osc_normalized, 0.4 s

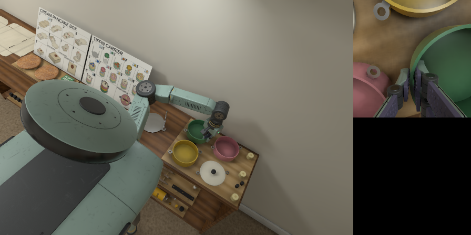R 657 -218 57, 0 0 -100, 34 94 0, 6. Base. Camera -34 -275 1037, 57 21 -79, 52 -84 15

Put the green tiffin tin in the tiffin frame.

[0.003, 0.080, 0.512, -0.003, -0.005, 0.149, 0.99, 0.000, 0.000, 0.000]
